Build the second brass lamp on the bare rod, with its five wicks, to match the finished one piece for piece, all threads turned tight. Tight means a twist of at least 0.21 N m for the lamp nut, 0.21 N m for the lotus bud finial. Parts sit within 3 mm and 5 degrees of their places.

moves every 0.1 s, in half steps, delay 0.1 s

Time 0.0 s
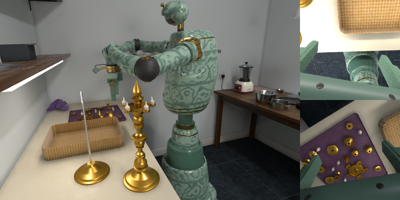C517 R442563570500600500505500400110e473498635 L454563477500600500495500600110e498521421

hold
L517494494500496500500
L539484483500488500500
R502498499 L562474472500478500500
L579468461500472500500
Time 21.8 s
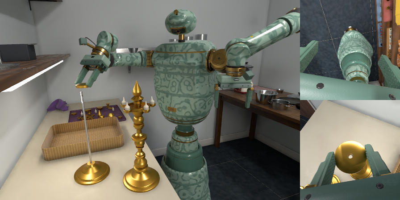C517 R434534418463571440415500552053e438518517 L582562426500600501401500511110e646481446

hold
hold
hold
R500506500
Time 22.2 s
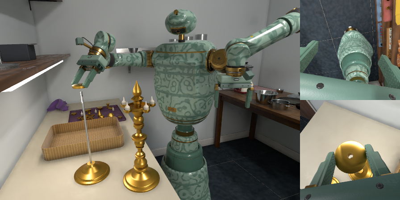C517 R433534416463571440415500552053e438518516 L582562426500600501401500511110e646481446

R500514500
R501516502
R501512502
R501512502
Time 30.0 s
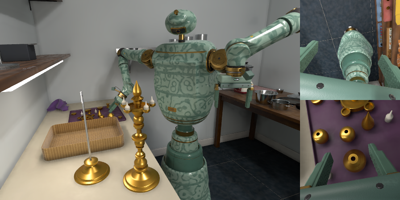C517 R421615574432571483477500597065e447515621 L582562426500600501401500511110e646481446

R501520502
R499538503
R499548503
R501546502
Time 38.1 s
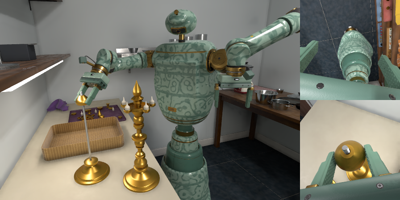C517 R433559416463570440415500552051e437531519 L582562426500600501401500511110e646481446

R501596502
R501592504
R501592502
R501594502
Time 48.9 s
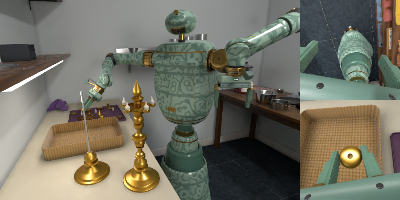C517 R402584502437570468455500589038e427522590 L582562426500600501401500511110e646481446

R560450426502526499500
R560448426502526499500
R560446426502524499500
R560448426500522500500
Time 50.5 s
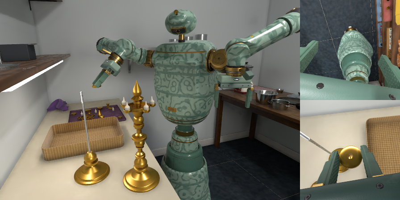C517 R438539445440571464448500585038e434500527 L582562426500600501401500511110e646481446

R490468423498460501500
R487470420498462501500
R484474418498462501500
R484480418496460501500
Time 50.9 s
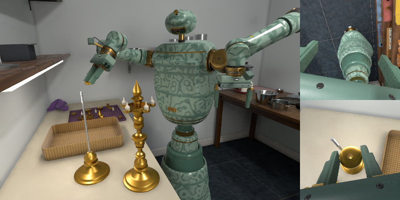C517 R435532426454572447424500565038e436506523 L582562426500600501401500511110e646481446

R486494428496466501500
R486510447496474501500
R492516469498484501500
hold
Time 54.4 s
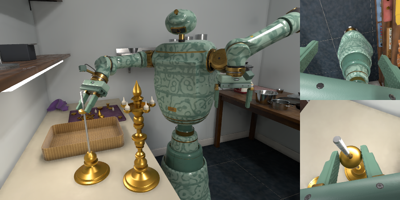C517 R433564416463571440415500552038e436527520 L582562426500600501401500511110e646481446

R501594502
R503594501
R503594501
R501594502
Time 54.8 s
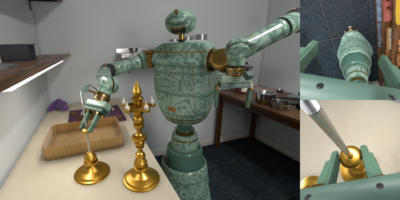C517 R433588416463571440415500552038e438538520 L582562426500600501401500511110e646481446

R499590503
R501568502
R503546501
R501528502
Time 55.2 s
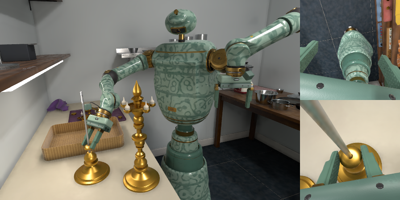C517 R433600416463571440415500552038e441546519 L582562426500600501401500511110e646481446

R501520502
R501510502
R501502502
hold
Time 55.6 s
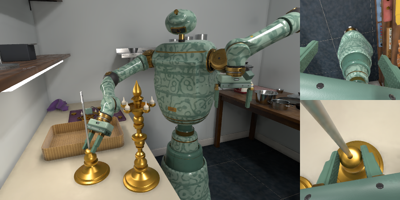C517 R433603416463571439414500552038e441547519 L582562426500600501401500511110e646481446

hold
R500498500500500500500
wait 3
R500500500500500500514
hold
hold
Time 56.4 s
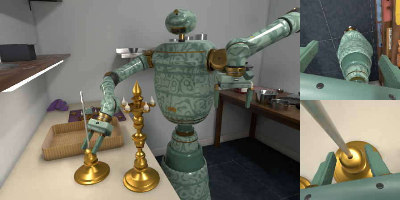C517 R433603416463571440414500552052e441547519 L582562426500600501401500511110e646481446

R501498502
R505494509
R516486526
R525476548500502500500
R523468571500504500500
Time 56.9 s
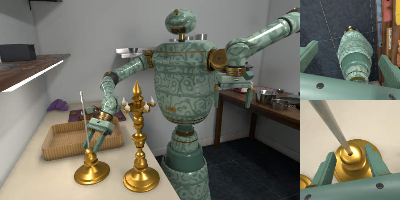C517 R436601420463571439415500552052e438547523 L582562426500600501401500511110e646481446

R513468585500506500493
R494476596502510499500
R478486605502516499500
R464496608502518499500
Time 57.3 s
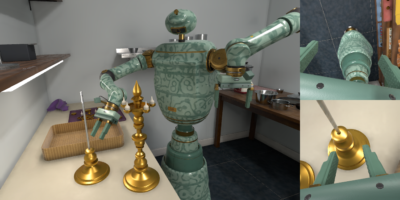C517 R437595438460571442418500557045e430545538 L582562426500600501401500511110e646481446

R457502606500518500500
R452506604500520500500
R449506603502520499500
R449508603502520499500
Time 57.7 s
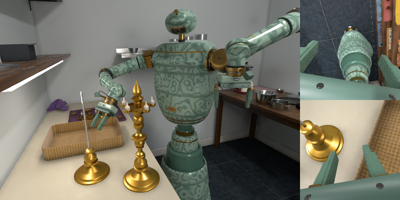C517 R426596463452571448427500569045e426544557 L582562426500600501401500511110e646481446

R449508603502520499500
R450508605500520500500
R452506604500520500500
R452506604502520499500
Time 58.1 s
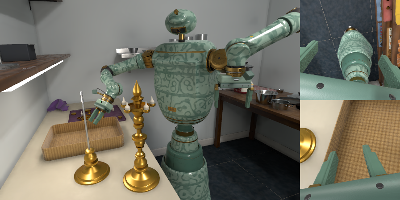C517 R416597485445571456438501578045e426541576 L582562426500600501401500511110e646481446

R454506603502520499500
R454506605501520502500
R456504604501520502500
R456504604500518500500
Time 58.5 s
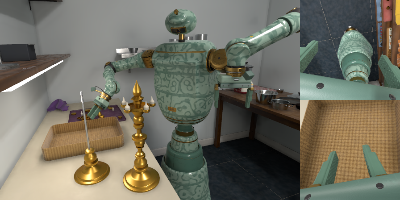C517 R406599507439570464450500586045e429536594 L582562426500600501401500511110e646481446

R458502604500518500500
R459504606502520499500
R459504606502520499500
R459504606500520500500
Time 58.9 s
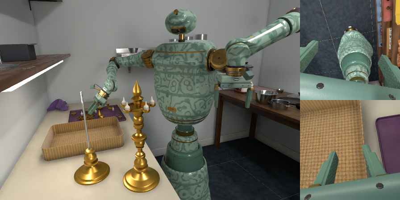C517 R397599529435571473462500593045e436527608 L582562426500600501401500511110e646481446

R459504606500520500500
R459506606500520500500
R461506605500520500500e534472538
R461506607502520499500e535478536
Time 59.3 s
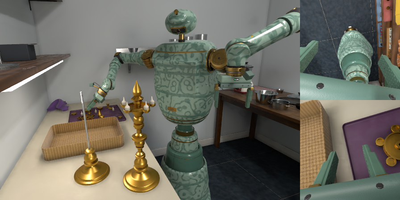C517 R390600549432571481474501597045e444520618 L582562426500600501401500511110e646481446

R461506607502522499500
R461506607500522500500
R461508607500522500500
R463510606500522500500
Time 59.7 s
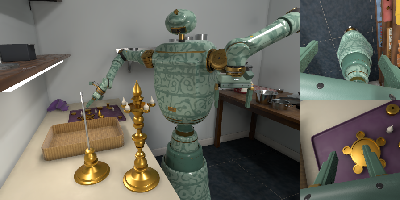C517 R381602574430571494492500600045e450515623 L582562426500600501401500511110e646481446

R462512604501522502500
R463518606501522502500
R469524593502520499500
R477530569502514499500
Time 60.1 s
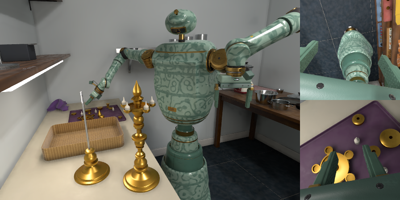C517 R374605594429571504506500600045e451514624 L582562426500600501401500511110e646481446

R486530542500508500500
R494518519500504500500
hold
hold
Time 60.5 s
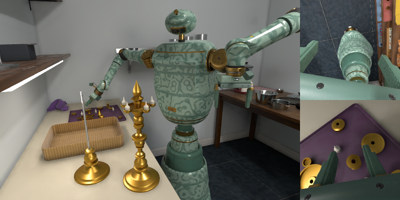C517 R371610602430571508511500599045e449516623 L582562426500600501401500511110e646481446

hold
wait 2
R499500498
hold
hold
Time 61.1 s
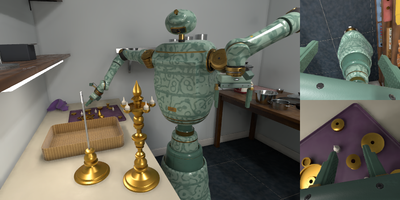C517 R371610601430571508511500599045e449516623 L582562426500600501401500511110e646481446

hold
R502520499
R502538499
R500548500
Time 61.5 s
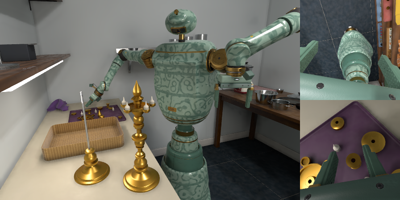C517 R371614601430571508511500599045e447518621 L582562426500600501401500511110e646481446

R500546500
R502536499
R503524501
R503512501
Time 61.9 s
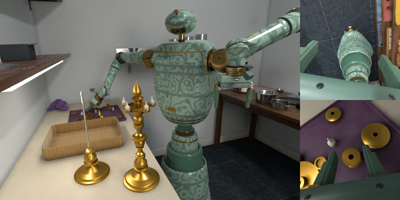C517 R371622601430571508511500599045e443523618 L582562426500600501401500511110e646481446

hold
R500500500
R500500500500500500460
R500500500500500500460
R500500500500500500463
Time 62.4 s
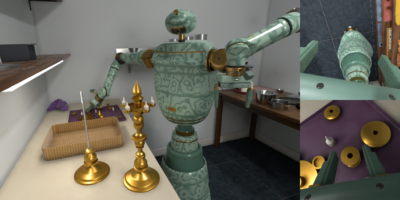C517 R371623601430571508511500599031e443523617 L582562426500600501401500511110e646481446

hold
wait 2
R501474497
R504446488e528478530
R510428464500494500500e533470530
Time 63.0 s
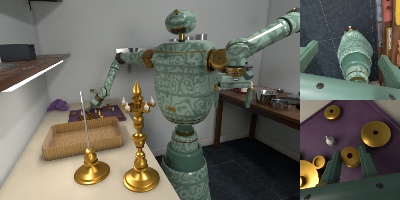C517 R371618600430571508511500599031e446521620 L582562426500600501401500511110e646481446

R520426435498490501500
R526436415500486500500
R526448400500484500500
R529462395501484502500
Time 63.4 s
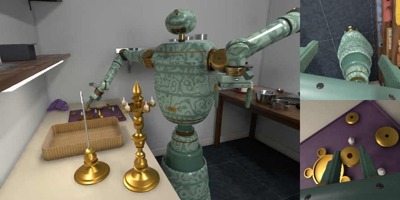C517 R376605586430571502503500600031e449516623 L582562426500600501401500511110e646481446

R532470392498484501500
R531474390498482501500
R531474390500482500500
R532472392500482500500
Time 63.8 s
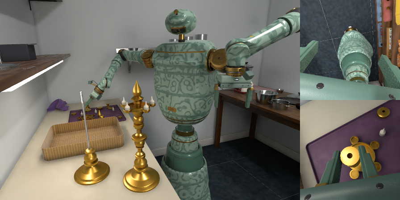C517 R383599560430571493489500599031e445519619 L582562426500600501401500511110e646481446

R532470392500482500500
R532466394498480501500
R532462394498480501500
R531458396500480500500
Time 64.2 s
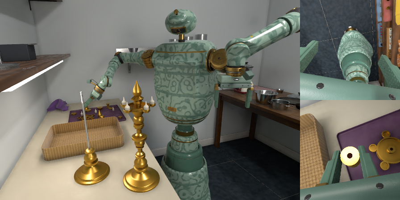C517 R389593540431571484477500597031e439523612 L582562426500600501401500511110e646481446

R531456396500478500500
R529454397500478500500
R530450399498478501500e468514444
R531446401498476501500e470506443
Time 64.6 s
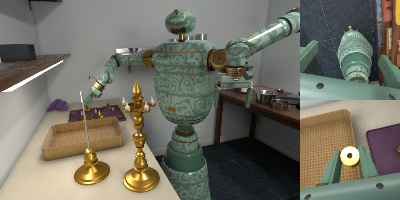C517 R395583518435571474462500593031e432528602 L582562426500600501401500511110e646481446

R529444401498476501500e471502440
R530444403500478500500
R531444402500478500500
R534444404500478500500
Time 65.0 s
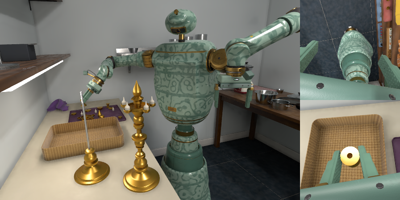C517 R402572497440571463447500585031e426528587 L582562426500600501401500511110e646481446

R534442404498480501500
R533442406498480501500
R535442406498482501500
R535444407500482500500
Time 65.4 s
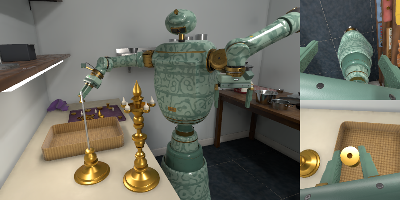C517 R408560477446571454435500576031e422527570 L582562426500600501401500511110e646481446

R537444407500484500500
R537442407498484501500
R539442406498484501500
R540444408498486501500
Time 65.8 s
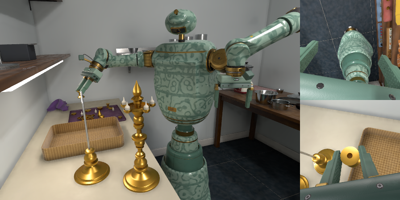C517 R416548456452571448427500568031e423522551 L582562426500600501401500511110e646481446

R540444408498486501500
R540444408498486501500
R540446408498488501500
R542450407498488501500
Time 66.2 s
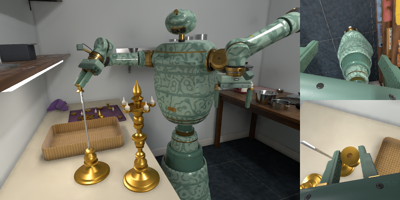C517 R425537436458571444420500560031e429517532 L582562426500600501401500511110e646481446

R540454408498486501500
R533472423498488501500
R524490444498492501500
R512500470
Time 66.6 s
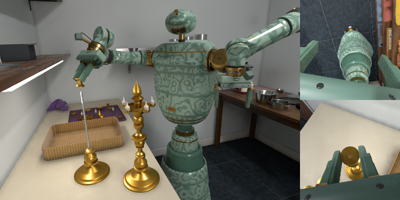C517 R433530417463571440415500552031e438513517 L582563426500600501401500511110e646481446

hold
hold
hold
hold
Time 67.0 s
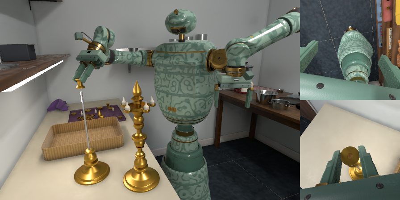C517 R433530416463571440415500552031e439513516 L582562426500600501401500511110e646481446

hold
R501508502
R499514503
R499516503
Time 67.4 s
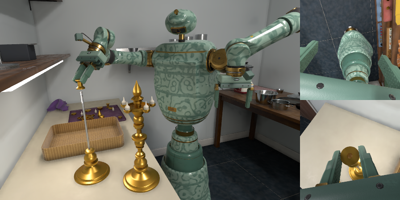C517 R433532416463571440415500552031e438514517 L582562426500600501401500511110e646481446

R498512501
R500512500
R501510502
R501506502
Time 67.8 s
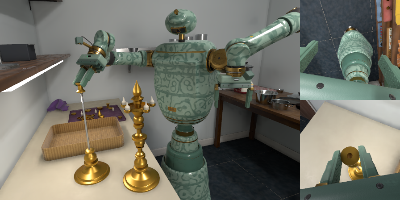C517 R433534416463571440415500552031e438516517 L582562426500600501401500511110e646481446

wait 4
R501498502
hold
hold
R501526502
R501560502
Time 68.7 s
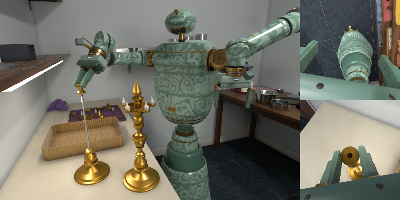C517 R433535416463571440415500552031e438517517 L582562426500600501401500511110e646481446

R501586502e491542510
R501598502e493548511
R501604502e497554510
R501604502e499554509
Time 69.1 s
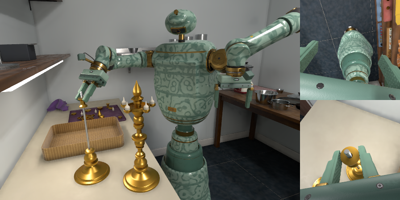C517 R433554416463571440415500552031e436527519 L582562426500600501401500511110e646481446

R501604502
R501604502
R503604501
R503600501
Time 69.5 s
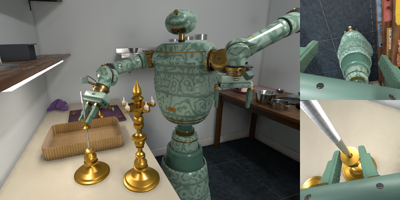C517 R433577416463571440415500552031e438539520 L582562426500600501401500511110e646481446

R501580502
R501558502
R501538502
R501524502
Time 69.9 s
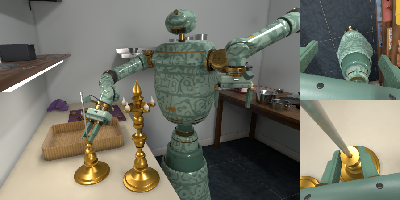C517 R433593416463571440415500552031e440546520 L582562426500600501401500511110e646481446

R501512502
hold
hold
R501500502500500500513
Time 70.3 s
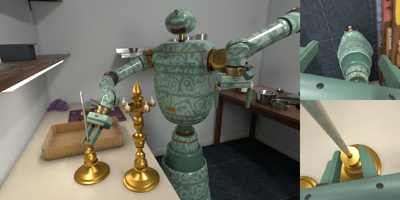C517 R433595416463571440415500552031e440547520 L582562426500600501401500511110e646481446

hold
hold
R500498500
R506492511
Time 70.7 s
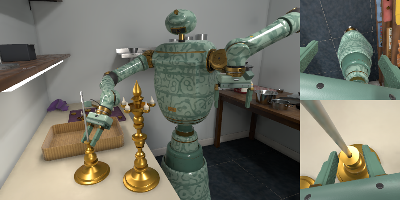C517 R433595416463571440415500552044e440547520 L582562426500600501401500511110e646481446

R520480531
R526474558
R524472581
R513482596500498500509
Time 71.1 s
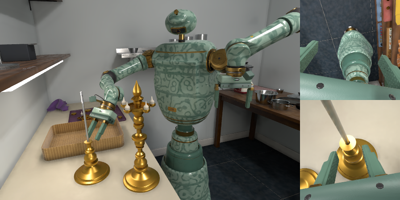C517 R438590430463570439415500552044e435546529 L582562426500600501401500511110e646481446

R497498606
R482516610502498499500
R474524611502498499500
R468530608502496499500
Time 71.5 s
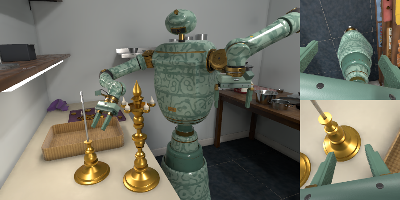C517 R435593453464570439414500550053e427546550 L582562426500600501401500511110e646481446

R467534605
R465534605500498500500
R465532605500498500500
R466526607
